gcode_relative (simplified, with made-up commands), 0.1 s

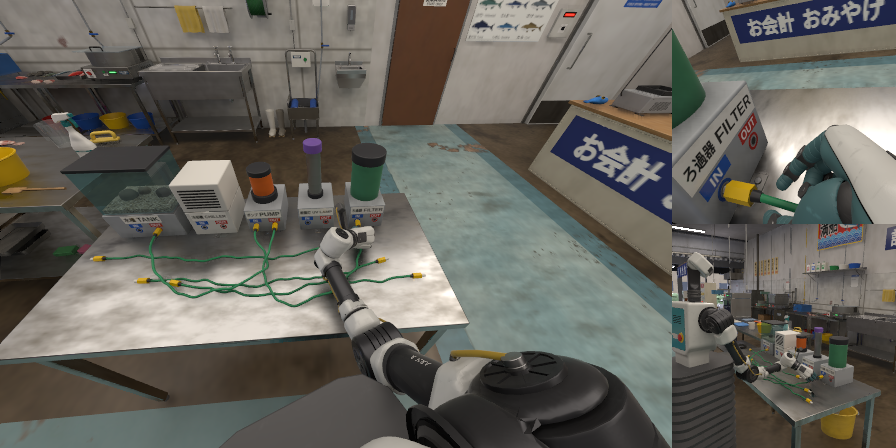R 594 -372 44, 70 -25 -67, -34 -94 0, 10, tips 15 30 124, 15 65 125, 6 44 74, -10 40 66, -21 39 60. Base. Head -24 42. Camera 84 -37 659, 66 -30 -69, -41 -91 1

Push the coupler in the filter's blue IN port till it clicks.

G91 G1 X2.2 Y-0.7 Z-0.7 A0.0 B0.0 C0.0 S4.3
M100 (thumb) 0.1 1.3 0.0
M100 (index) 0.1 -2.6 0.1
